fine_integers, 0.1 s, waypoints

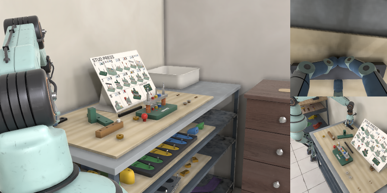R 480 -444 26, 0 0 -100, -40 -92 0, 23, tips 0 -9 146, 6 3 147, -37 21 147. Base. Camera -546 329 441, 54 -81 -25, -84 -55 -3
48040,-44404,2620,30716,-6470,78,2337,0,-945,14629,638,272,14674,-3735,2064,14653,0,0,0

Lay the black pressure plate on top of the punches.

47987,-44389,3456,30674,-6466,111,2985,0,2523,11940,-3170,-1824,10368,974,-587,11898,-14,5,0
